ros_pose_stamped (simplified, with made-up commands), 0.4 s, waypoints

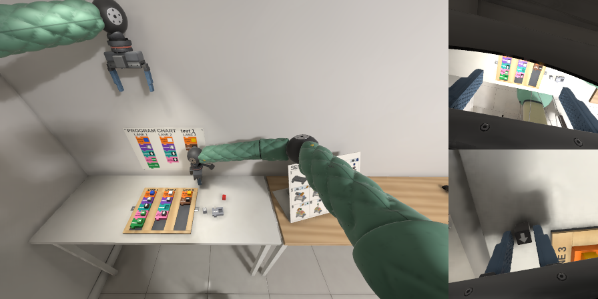R 743 156 28, 1 0 -100, -99 -12 0, 30. L 756 352 575, 0 0 -100, 0 -100 0, 110. Camera 152 6 760, 77 0 -63, 0 -100 0
right_pose: {position: {x: 0.7425, y: 0.1558, z: 0.0284}, orientation: {x: -0.749, y: 0.662, z: -0.003, w: 0.000}}
right_gripper: {position: 0.0299}
left_pose: {position: {x: 0.7558, y: 0.3517, z: 0.5749}, orientation: {x: 1.000, y: 0.000, z: -0.001, w: 0.000}}
left_gripper: {position: 0.1100}

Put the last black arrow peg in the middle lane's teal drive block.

right_pose: {position: {x: 0.7426, y: 0.1551, z: 0.0261}, orientation: {x: -0.749, y: 0.662, z: -0.003, w: 0.001}}
right_gripper: {position: 0.0000}
left_pose: {position: {x: 0.7558, y: 0.3515, z: 0.5750}, orientation: {x: 1.000, y: 0.000, z: -0.001, w: 0.000}}
